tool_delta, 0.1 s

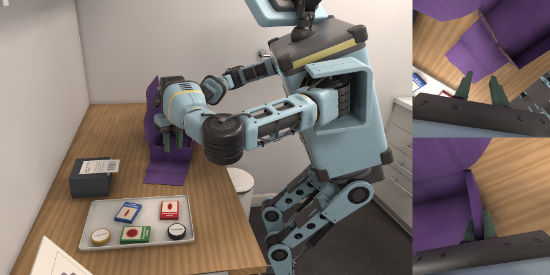R -106 589 1208, -53 85 3, 6 0 100, 10. L -93 500 909, 0 100 0, 83 0 56, 35. Base. Camera 1409, 2 45 89, 100 -4 0

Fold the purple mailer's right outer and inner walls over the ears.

R493502515500503500499 L483484506500500473495
